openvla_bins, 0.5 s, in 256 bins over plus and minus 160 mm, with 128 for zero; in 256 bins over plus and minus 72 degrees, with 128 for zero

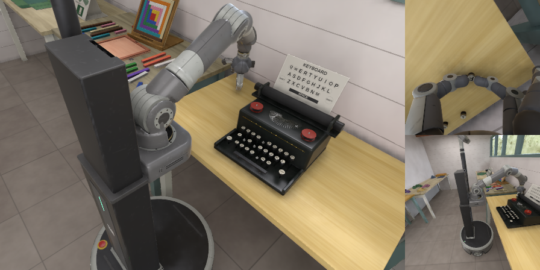R 193 -267 1459, -5 70 71, 9 -70 71, 9, tips 0 -19 159, 30 124 157, 0 13 161, -30 124 157. Base. Camera 784, 5 -74 -67

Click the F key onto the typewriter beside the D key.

124 123 117 128 128 128 0 128 131 128 128 120 135 128 125 127 128 120 135 128 128 128
